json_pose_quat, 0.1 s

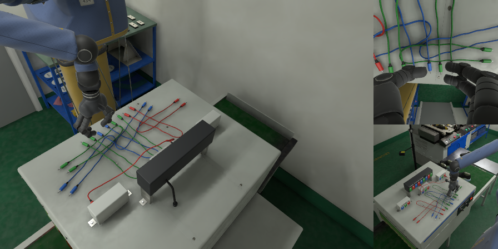R 623 -365 73, 0 -6 -100, 6 -100 6, 36, tips 0 -30 159, 15 29 160, -15 29 160. Base. Camera 1302 -660 887, -41 54 -74, 73 68 9
{"arm": {"position": [0.623, -0.365, 0.073], "rotation": [0.029, 0.999, 0.030, 0.001], "gripper": 0.036, "thumb": [0.000, -0.030, 0.159], "index": [0.015, 0.029, 0.160], "middle": [-0.015, 0.029, 0.160]}, "base": [0.000, 0.000, 0.000]}

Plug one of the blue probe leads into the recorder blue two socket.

{"arm": {"position": [0.618, -0.355, 0.055], "rotation": [0.028, 0.996, 0.081, 0.003]}}
